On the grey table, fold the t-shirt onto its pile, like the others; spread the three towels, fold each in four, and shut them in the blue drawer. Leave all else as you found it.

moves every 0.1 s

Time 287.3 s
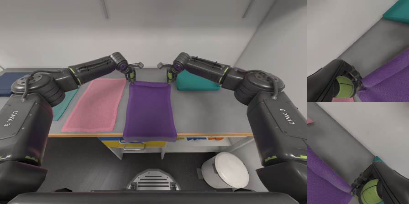C549 R526610392500600500489500599000t517535623i522549625m504545624r487547622l472549610e579554309 L464610391500600500490500401000t517449622i521437626m502446624r487447622l472445609e412554307 E500549

hold
hold
hold
hold
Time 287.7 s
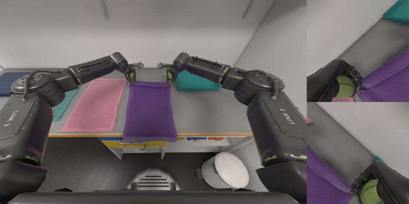C549 R526610392500600500489500599000t517535623i522549625m504545624r487547622l472549610e579554309 L464610391500600500490500401000t517449622i521437626m502446624r487447622l472445609e412554307 E500549

hold
B506501500
B518501501
B530500501
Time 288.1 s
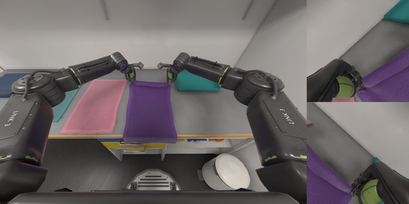C548 R526609393500600500489500599000t517535623i522549625m504545624r487547622l472549610e579554310 L464609392500600500490500401000t517449622i521437626m502446624r487448622l472445609e412554308 E500549

L500503504 B537500502
R501502503 B539500502
B536500502
B527500501
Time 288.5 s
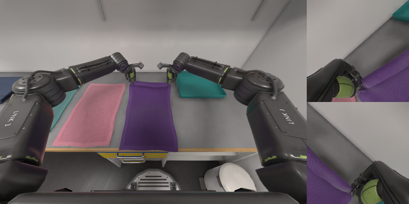C549 R526611391500600499489501599000t517535623i522549625m504545624r487547622l472549610e579554306 L464611391500600499490499401000t517449622i521437626m502446624r487447622l472445609e412554304 E500549

B514500500
hold
hold
hold
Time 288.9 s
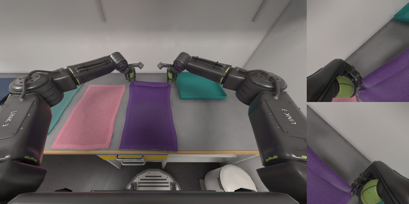C549 R526609391500600500489500599000t517535623i522549625m504545624r487547622l472549610e580554309 L464609391500600500490500401000t517449622i521437626m502446624r487447622l472445609e411554308 E500549

hold
hold
hold
hold
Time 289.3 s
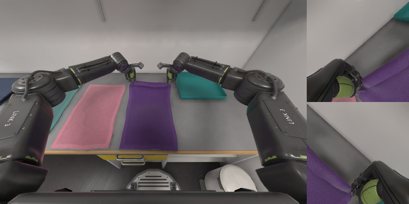C549 R526610392500600499489500599000t517535623i522549625m504545624r487547622l472549610e579554309 L464610391500600500490500401000t517449622i521437626m502446624r487447622l472445609e412554307 E500549

hold
hold
hold
hold
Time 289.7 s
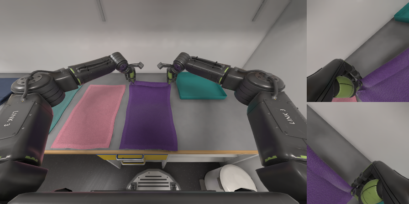C549 R526610392500600500489500599000t517535623i522549625m504545624r487547622l472549610e579554309 L464610391500600500490500401000t517449622i521437626m502446624r487447622l472445609e412554307 E500549

hold
hold
R500500499 L500499499
R501504501 L500504501
R501508503499500500500 L501509504499500500500
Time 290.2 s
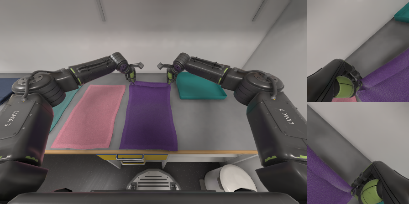C549 R526611392500600500489500599000t517535623i522549625m504545624r487547622l472549610e578554309 L464611392500600500490500401000t517449622i521437626m502446624r487447622l472445609e412554308 E500549

R501512505 L501513506
R501515506499501500500 L502514507499500500500
R501516506499501499500 L501516507499500500500
R501517506499500499500 L501517507499500500500
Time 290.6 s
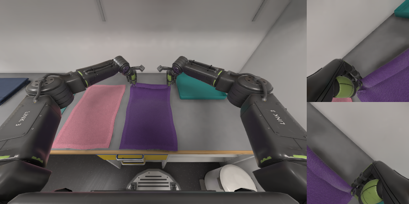C549 R526618395500600498490502599000t517535623i522549625m504545624r487547622l472549610e574558310 L464618395500600497490497401000t517449622i521437626m502446624r487447622l472445609e417558309 E500549

R501518506499500500500 L501517507
R501518505 L500517506
R500517504 L500517505500500500500
R501516504 L500516504
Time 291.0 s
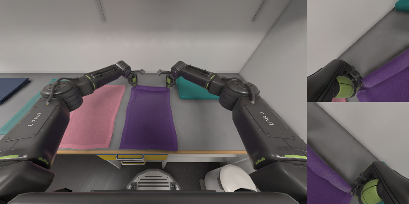C549 R526626398500600496490504599000t517535623i522549625m504545624r487547622l472549610e569563311 L465626398500600496489496401000t517449622i521437626m502446624r487447622l472445609e422563310 E500549

R500513504 L500513503
R500511502 L500511502
R500506500 L499506501
hold
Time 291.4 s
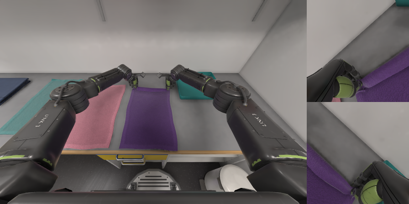C549 R526631399500600496489504599000t517535623i522549625m504545624r487547622l472549610e566566311 L464631400500600496489496401000t517449622i521437626m502446624r487447622l472445609e426566310 E500549

hold
hold
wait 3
L501498498
hold
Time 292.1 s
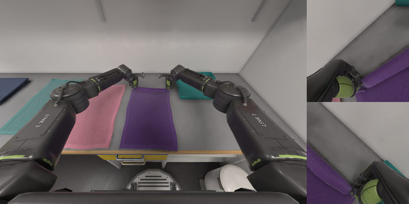C549 R526631400500600497490503599000t517535623i522549625m504545624r487547622l472549610e566566311 L465631400500600496489497401000t517449622i521437626m502446624r487447622l472445609e426566311 E500549

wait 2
Rt504537480i497478488m501493495r500503500l500502500 Lt504470481i499524490m502508496r500498500l500499500
R501499498501500500500t501519492i499497498m500506499r499512501l499509501 L500499498501500500500t501492494i500511495m502498499r500491500l499492501
R501499498502500500500t499496500i500516501m499523503r499524502l499520501 L500499498502500500500t499519502i500497499m502486501r500485500l500485501
R500499499502500500500t498486501i500521500m499525501r500522500l500522500 L499499498502500500500t498529503i500492499m501484501r500483500l500484500
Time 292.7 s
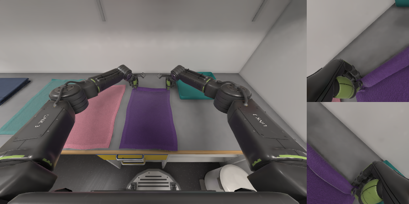C549 R527631399500600498490502599002t516537622i522555626m504553625r487558623l471558611e567566311 L465631400500600498489498401000t518451621i522435625m503443623r487440622l471438610e425566310 E500549

R499498499502500500500t498481502i499521499m499522500l501515499 L500499498502500500500t497532503i499491500m501482502
R499498499502500500500t499487501i499512499m500509499l502507499 L500499499502500500500t498518501i500493500m500491500l501494499
R500498500502500501500t500496501i500504500m500502500l501503499 L500499499502500500500t500506500i500498500m500497500
R500499500502500501500i500499500 L500499498502500500500t500499500m500501500
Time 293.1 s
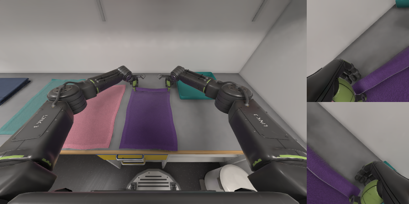C549 R526631400500600501490499599038t515521624i521573625m504573625r487572622l473574610e568567311 L464631400500600501489501401039t515480624i521428625m504427625r487428622l473426609e423567310 E500549

R500499500503500500500t500501500 L500499498503500499500l500499500
R500498501504500500500 L500498499504500499500e497498500
R501498503505500500500 L500498501505500500500
R501499504506500501500e501500499 L500498504506500500500
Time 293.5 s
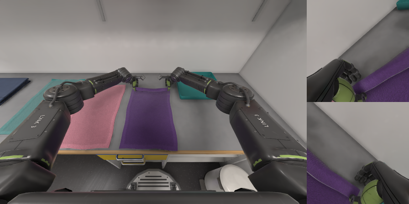C549 R527631402500600506490494599036t515522624i521572625m504572625r487572622l472574609e569567310 L464631400501600507489507401036t515479624i521428625m504428625r487428622l473426609e421566309 E500549

R501499505507500501500 L500499506507500499500
R500498507507500501500 L500498508507500499500
R499498509507500501500 L500498510507500499500
R499498511506500501500 L500498512506500499500
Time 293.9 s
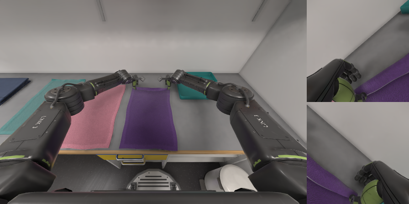C549 R526631406498599517490483598036t515521624i521572625m504572625r487572622l472574609e569568310 L465631405502599517489517402036t515479624i521428625m504428625r487428622l473426609e422568309 E500549

R500498513506500500500 L499498514505499500500
R500498514506500500500 L499498516506499500500
R499499513505500501500 L500499515506500499500
R500499510505500501500 L500499511505500499500
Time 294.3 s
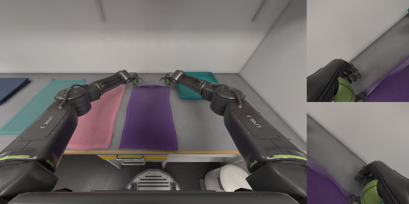C549 R526631413497597524490476596036t515521624i521572625m504572625r487572622l472574609e563570311 L464631412503597524490525404036t515479624i521428625m504428625r487428622l473426609e428570310 E500549

R500497505504500500500 L500497506504500500500
R500495501503500500500 L500494502503501500500
R499490497501499500500 L499489498500501500500
R499485495499499500500 L498484495499501500500
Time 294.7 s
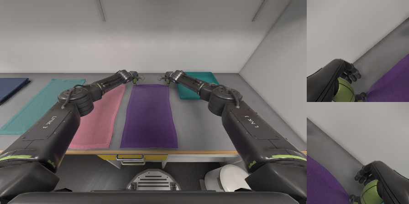C549 R526629414497596528489472595036t515521624i521572625m504572625r487572622l472574609e563570311 L464629415503596527489528405036t515479624i521428625m504428625r487428622l473426609e428570310 E500549

R498480493498499500500 L498480493498501500500
R498478491498499500500 L498478491498502501500
R498477491498498500500e510485500 L499477490498502501500
R499480491 L499480490e490487500
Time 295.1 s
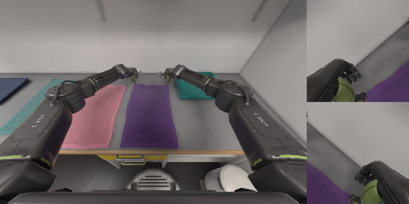C549 R525620412496597525487475596036t515521624i521572625m504572625r487572622l472574609e568564311 L463620412503597525487525404036t515479624i521428625m504428625r487428622l473426609e422565310 E500549

R499487493 L499487494
R500495496499500500500
hold
hold
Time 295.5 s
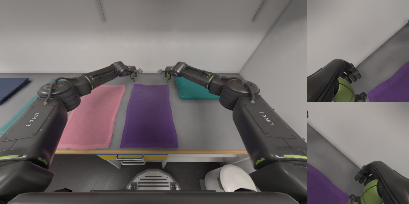C549 R525617410496597524487476596036t515521624i521572625m504572625r487572622l472574609e570562311 L463617411503597524487524404036t515479624i521428625m504428625r487428622l473426609e420562310 E500549

hold
hold
hold
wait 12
R500503498497501499500t500499500i500501500m500501500r500501500l500501500 L501503498497499500500t500501500i500499500m500499500r500498500l500499500
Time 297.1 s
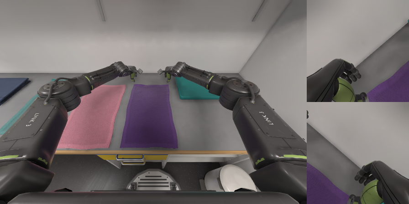C549 R525618410497597523487476596036t515521624i521572625m504572625r487572622l472574609e570562311 L463618411503597524487524404036t515479624i521428625m504428625r487428622l473426609e420562310 E500549

R500508498494502499500 L501507498494499500500
R499511497493502499500 L502510498492498501500
R499512496492502499500 L501512498491497501500
R499512496491503499500 L502513497491498501500
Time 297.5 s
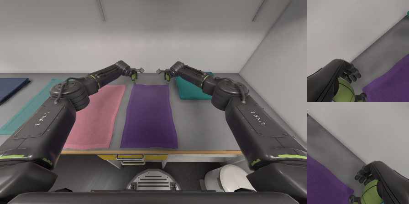C549 R524623409499599512490488599038t515520624i521573625m504573625r487573622l472575609e563564312 L463623410502599511490511401038t515479624i521427625m504427625r487426622l472425609e427563311 E500549

R499512496491503499500 L501512497491498501500
R499511496492502499500 L500511497492497501500
R499509495493502499500 L500509497494498501500
R499504496 L501504496
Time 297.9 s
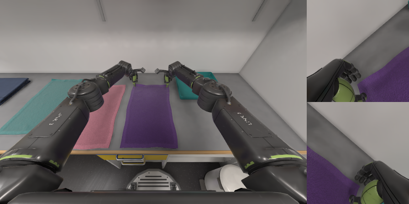C549 R524628408500600500493500600038t515520624i521573625m504573625r487573622l472575609e551566312 L464628409500600500493500400038t515479624i521427625m504427625r487426622l472425609e439566312 E500549

R500500496 L501500496499500500500
hold
hold
hold
hold
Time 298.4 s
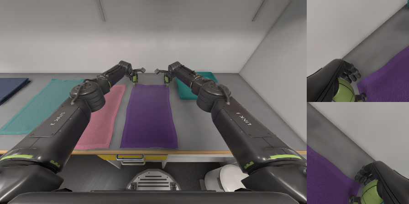C549 R524628408500600500493500600038t515520624i521573625m504573625r487573622l472575609e550566312 L464628409500600500493500400038t515480624i521427625m504427625r487426622l472425609e441566312 E500549

L500498496
R500497496
hold
hold
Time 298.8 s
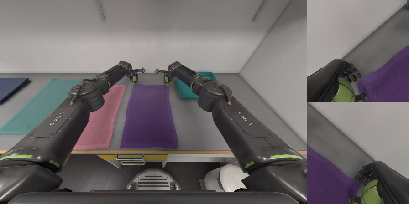C549 R524628408500600500493500600038t515520624i521573625m504573625r487573622l472575609e552566312 L464628409500600500493500400038t515480624i521427625m504427625r487426622l472425609e440566312 E500549

hold
R501501497 L500500496
R501503497 L499503496
R501505497 L499506495
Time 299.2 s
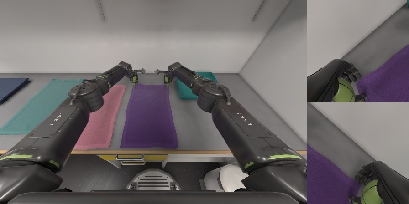C549 R524629408500600500493500600038t515520624i521573625m504573625r487573622l472575609e551566312 L463629409500600500493500400038t515480624i521427625m504427625r487426622l472425609e439566312 E500549

R501506497 L499507495
R501507496 L499507495
R501507496 L499506496
R502505497 L499505496
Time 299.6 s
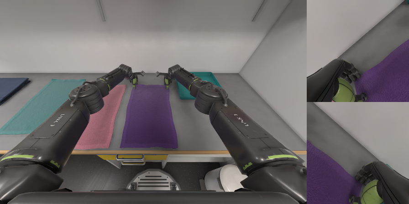C549 R524633408500600500493500600038t515520624i521573625m504573625r487573622l472575609e549568312 L463633408500600500493500400038t515480624i521427625m504427625r487426622l472425609e439568312 E500549

R501503497 L500504496
R501502496
Rt500501500
hold
hold
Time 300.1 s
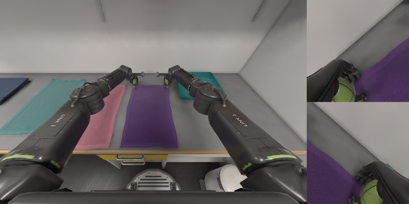C549 R524633408500600501493499600038t515520624i521573625m504573625r487573622l472575609e548569312 L463634408500600500492500400038t515479624i521427625m504427625r487426622l472425609e439569312 E500549

R501501495t500505500i500496500m500495500r500494500l500495500 L500501496t500496500i500504500m500505500r500506500l500505500
R501501494 L500501494
R501501493t500505500i500495500r500494500l500495500 L499501493t500496500i500504500m500505500r500506500l500505500
R501501493t500505500i500495500m500495500r500494500l500495500 L500501493t500497500i500504500m500505500r500506500l500505500
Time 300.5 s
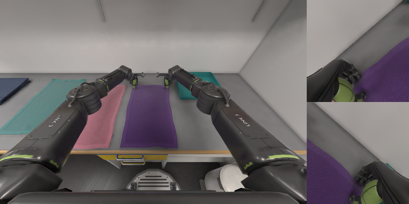C549 R524633407500600501493500600030t515524624i521570625m504569625r487567622l472571609e552569312 L463634407500600500493500400030t515475624i521430625m504431625r487432622l472430609e436569312 E500549

R501501493t500504500i500495500m500495500r500494500l500495500 L500501493t500497500i500504500m500505500r500506500l500505500
R501501493t500504500i500495500m500495500r500494500l500495500 L500501494i500504500m500505500r500506500l500505500
R501501493t500504500i500495500m500495500r500494500l500495500 L500500494t500498501i500505500m500505500r500506500l500506500
R501501493t500503500i500495500m500495500r500494500l500495500 L500500493t500498501i500505500m500505500r500506500l500505500
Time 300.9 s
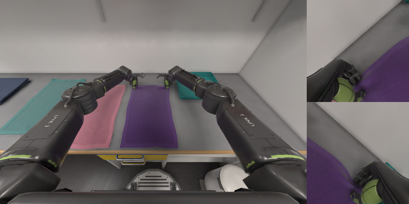C549 R525633405500600501493499600019t515530624i521565626m504564625r487560622l472564609e557568312 L463634405500600500493500400021t515471624i521433625m504436625r487439622l472436609e432568311 E500549

Rt500503500i500494500m500495500r500494500l500495500 Lt500498501i500505500m500505500r500506500l500506500
Rt500503501i500494500m500495500r500494499l500495500 Lt500497500i500505500m500505500r500506500l500506500
Ri500494500m500495500r500494499l500495500 Lt500496500i500506500m500505500r500506500l500506500
Rt500504500i500493499m500495500r500494500l501495500 Lt500495500i500506500m500505500r500506500l500506500
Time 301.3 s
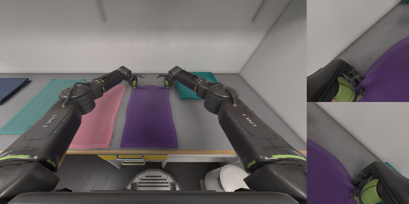C549 R525633405500600501493499600010t515534625i521559626m504558625r487553621l472558609e558568312 L463634405500600500493500400012t515467624i521439626m504442626r487447622l472443609e431568311 E500549

Rt500506500i500493500m500495500r500495500l501495500 Lt500495500i500506500m500506500r500506499l501506500
Rt500507500i500493500m500494500r500496500l500495500 Lt500495500i500507500m500506500l501506500
Rt500508500i500492499m500494500l500495500 Lt500494499i500507499m500506499
Rt500504499i500492498m500494500l500495500 Lt500493499i500508499m500507499
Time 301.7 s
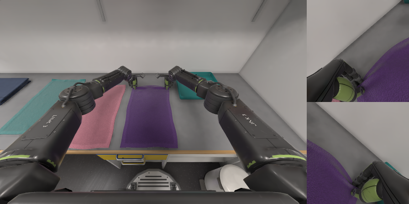C549 R525633405500600501493499600003t515535626i521554627m504553626r487547622l472552609e558568312 L463634405500600500493500400004t515465625i521445626m504447626r487452621l473450610e431568311 E500549

Rt500507498i500494498m500497499 Lt500495499i500508498m500507499
Rt502525491i498486495m501493496 Lt500496499i500506498m500502499
Rt504541480i497479490m501489493 Lt502477492i499512495m501507496
Rt507551470i497473486m501486492 L500502497t504461482i498520491m501511494
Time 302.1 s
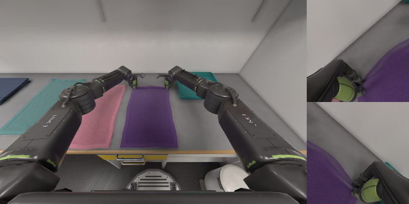C549 R525633405500600500493500600001t515536626i521551626m504552626r487547622l472548609e558568312 L463634405500600500493500400002t515465625i521448626m504448626r487452621l473451609e431568311 E500549

Ri497472485 Lt507451471i497526486m502515491
Lm502515492
Li497527485
R499501498 L500500499i497527486
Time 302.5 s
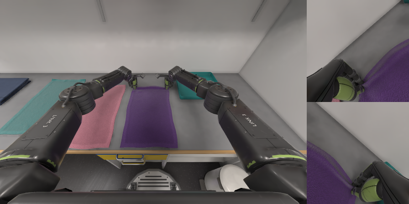C549 R525633405500600500493500600000t516537626i522551626m507552626r487547622l472548609e558568312 L463634405500600500493500400000t516462625i521448626m504450626r487452621l473451609e431568312 E500549

R499495497 L501493498501500500500
R500487496501499501500 L501486497502500500500m501515492e490489500
R500480495502499501500e516487500 L500479495502501500500i496528486
R501476493503499500500 L500475493502501500500
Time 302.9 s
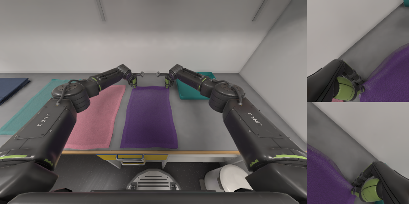C549 R525629403500600502492498600000t516537626i522552626m507553627r487547622l472548609e563565311 L463629403500600502492502400000t516462625i522448626m505450626r487452621l473451609e426564311 E500549

R500475492503499500500 L500474491502501500500t506453471
R501475491502499500500 L500474491503501500500t506452471
R500474490502499500500 L501473490m500515491
R500473489502499500500 L501472489502501499500
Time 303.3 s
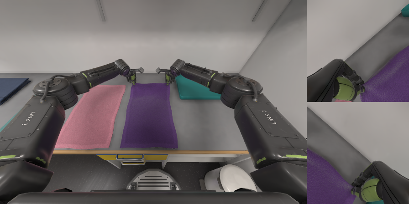C549 R525618400500600506491494599000t516537626i522552626m507553627r487547622l472548609e571559311 L463618400500600505491505401000t516463625i522449626m505450626r487452621l473451609e418559309 E500549

R500472486502499501500 L500472486502501499500
R500471484502499501500e517483496 L499471484502502500500
R499472482502498500500 L499471482502502500500e483485494
R499473480 L499473480e484484492
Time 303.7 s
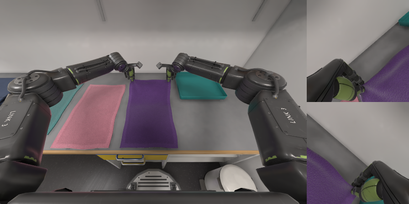C549 R524606394499600509489491599000t516537626i522552626m507553627r487547622l472548609e580552309 L463606394501600509489509401000t516463625i522449626m504450626r487452621l473451609e409552306 E500549

R500475480501499500500 L500476479501501500500
R500478479502499501500 L500479479502502500500
R500479478502498501500 L500479479
R500482477501498500500 L499481477501501500500
